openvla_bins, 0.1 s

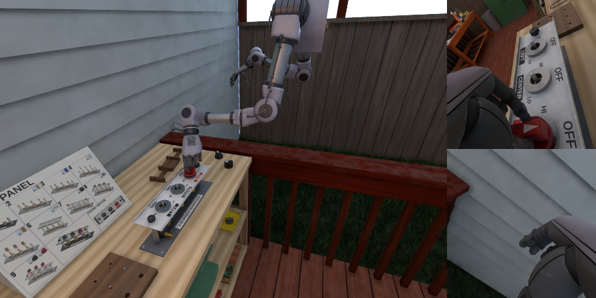R 111 -435 1578, 5 87 49, -93 -14 33, 96, tips 15 -12 123, 26 105 124, 5 106 125, -16 106 122, -40 102 103. L -140 80 964, 4 87 49, -5 -49 87, 7, tips 11 -30 124, 22 -60 125, 5 -45 63, -12 -43 56, -28 -41 50. Base. Camera 686, -4 -87 -49

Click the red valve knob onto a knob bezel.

128 128 128 128 128 128 255 128 128 128 128 128 128 128 128 128 128 128 128 128 128 128 128 126 127 128 130 129 40 130 131 128 129 124 128 128 129 130 128 129 130 128 129 130 128 128 128
